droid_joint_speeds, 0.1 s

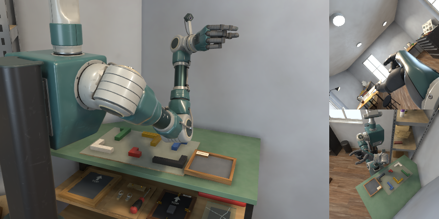R joints 53 1 -16 98 63 101 -80, 475 -283 1389, 28 -96 10, -93 -24 30, 40, tips 15 8 125, 15 83 126, 6 43 74, -10 40 66, -21 39 59. Torso joints 760. Base. Camera -389 -577 1428, 80 50 -33, 54 -84 3

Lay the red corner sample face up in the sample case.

[-0.13, 0.16, -0.54, -0.21, -0.10, -0.48, 0.19, 0.73, 0.000, 0.012, 0.001, 0.000, -0.025, 0.002, 0.000, 0.000, 0.000, 0.000, 0.000, 0.000, 0.000, 0.000, 0.000, -0.002, 0.000, 0.000, 0.00]
